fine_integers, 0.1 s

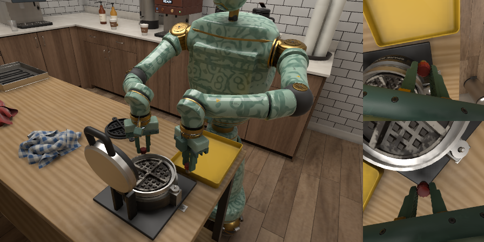R 555 -98 71, 0 1 -100, 75 -66 -1, 23. L 561 97 103, 1 0 -100, 39 92 1, 23. Base. Camera 1044 348 604, -73 -43 -53, -53 85 4
55464,-9755,7150,-28570,-12852,14,2339,56109,9743,10322,6183,30687,110,2313,0,0,0

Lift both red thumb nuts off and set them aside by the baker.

55439,-9725,5396,-28582,-12863,-31,0,55746,9766,6706,11204,29307,168,40,-1,0,0
